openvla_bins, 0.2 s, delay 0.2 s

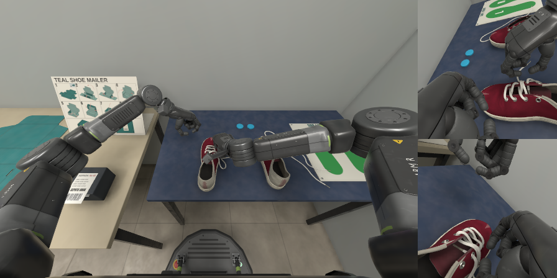R 38 54 620, -8 51 86, -30 -83 47, 6, tips 18 32 106, 18 62 108, 6 44 73, -9 40 65, -22 39 59. L -80 -20 610, 13 81 57, -88 35 -31, 5, tips 18 -32 107, 18 -62 108, 6 -43 74, -10 -40 66, -21 -39 60. Base. Head 0 46. Camera 601, 0 -65 -76

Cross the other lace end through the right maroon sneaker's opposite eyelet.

139 120 125 121 114 107 15 128 128 128 128 128 128 128 128 128 128 128 128 128 128 128 128 128 128 128 128 128 13 128 128 128 128 128 128 128 128 128 128 128 128 128 128 128 128 128 128 128 128
